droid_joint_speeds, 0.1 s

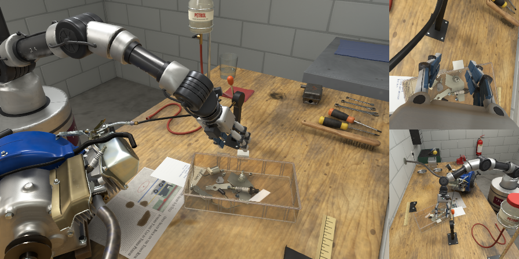R joints 36 65 48 38 55 75, 690 -316 112, 51 25 -82, 70 -67 23, 69. Torso joints 100. Camera 438 -1006 637, 16 82 -55, 98 -19 -1

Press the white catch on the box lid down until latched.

[-0.12, 0.06, -0.16, -0.27, -0.09, 1.00, 0.76, 0.000]
